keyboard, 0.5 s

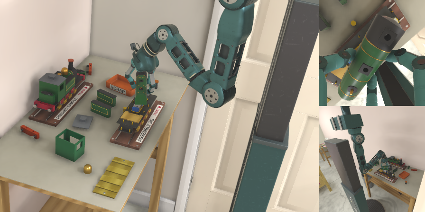R 50 861 1529, 7 98 18, 100 -7 2, 50, tips 0 -37 152, 27 16 151, -27 16 151. Base. Camera 1013, 7 52 85, 99 -12 0

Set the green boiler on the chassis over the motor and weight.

> d5 f27 w4 k8 e15 j5 x15
